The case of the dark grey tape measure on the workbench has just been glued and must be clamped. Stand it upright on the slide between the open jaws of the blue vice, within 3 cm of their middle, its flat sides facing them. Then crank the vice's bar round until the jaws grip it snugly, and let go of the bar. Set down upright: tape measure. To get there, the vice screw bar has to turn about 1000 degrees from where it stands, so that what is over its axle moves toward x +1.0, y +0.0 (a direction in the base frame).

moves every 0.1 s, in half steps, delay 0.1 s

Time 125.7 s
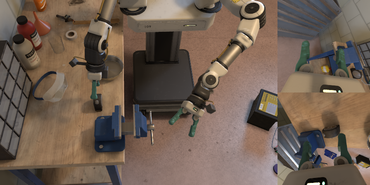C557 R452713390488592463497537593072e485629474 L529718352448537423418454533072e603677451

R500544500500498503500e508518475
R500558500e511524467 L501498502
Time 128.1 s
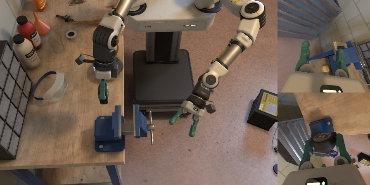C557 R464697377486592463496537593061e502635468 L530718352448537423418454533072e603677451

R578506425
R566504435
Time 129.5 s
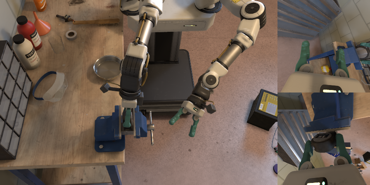C557 R483710358487592462496538593061e506653455 L530718352448537423418454533072e603677451

R501528504
R500520503
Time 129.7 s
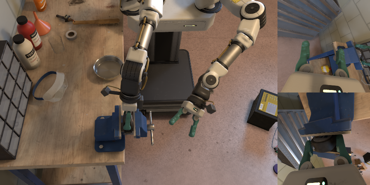C557 R483714358487592462496538593061e506654454 L530718352448537423418454533072e603677451

R500510503
hold
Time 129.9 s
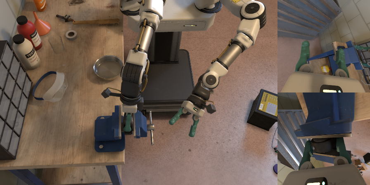C557 R483717358487591462496538592061e507655454 L530718352448537423418454533072e603677451

hold
R500506503500502500511
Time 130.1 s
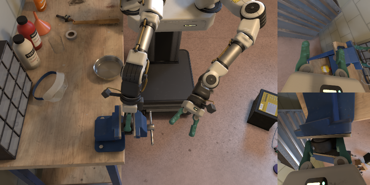C557 R483717358487591462496538592061e507655454 L530718352448537423418454533072e603677451

hold
hold
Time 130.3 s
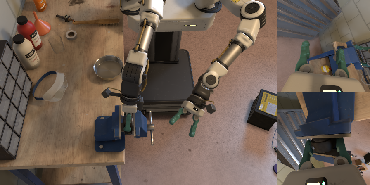C557 R483717359486591462497538592061e507655454 L530718352448537423418454533072e603677451

hold
R498506501
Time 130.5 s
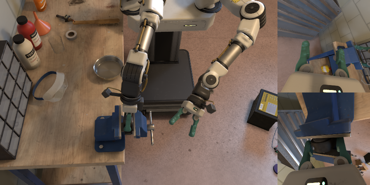C557 R483717359486592462497538593069e507655454 L530718352448537423418454533072e603677451

hold
R498492504 L497496503
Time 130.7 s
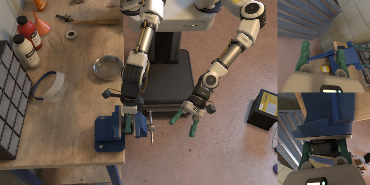C557 R483718358486592462497538593072e507655454 L530719352448537423418454533072e603677451

R500472503 L479498497
R500450503 L457502493
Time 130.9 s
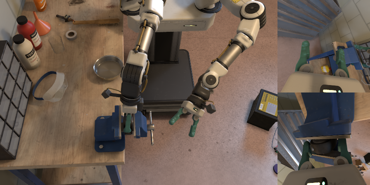C557 R483717359486592462497538593072e507655454 L529718352448537423418454533072e603677451

R498430501 L433506484
R497420505 L424510476
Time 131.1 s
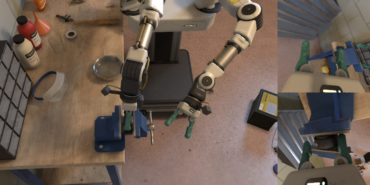C557 R483711359486591462497538592072e507654455 L524719350448537423418454534072e600677450

R489422518 L433518471501498502500
R476428534 L451526471
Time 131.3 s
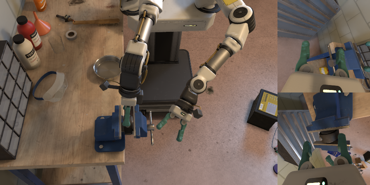C557 R482704359486591462497538592072e506652456 L516720347448537423418454534072e592679447

R463440553e503454534 L475540471
R457450563e506452540 L490552477
